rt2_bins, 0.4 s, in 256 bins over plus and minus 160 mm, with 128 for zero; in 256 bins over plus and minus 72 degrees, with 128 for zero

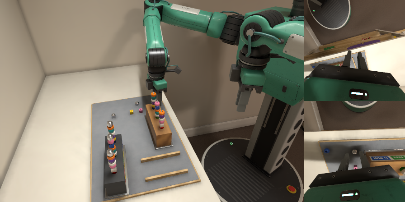R 491 -267 53, 1 1 -100, 19 98 1, 34. L 453 103 241, 1 -1 -100, 71 71 0, 20. Camera 906 372 587, -42 -70 -57, -84 53 -3

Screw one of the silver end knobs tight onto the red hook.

0 128 129 107 127 128 128 177 128 128 128 128 128 128 207
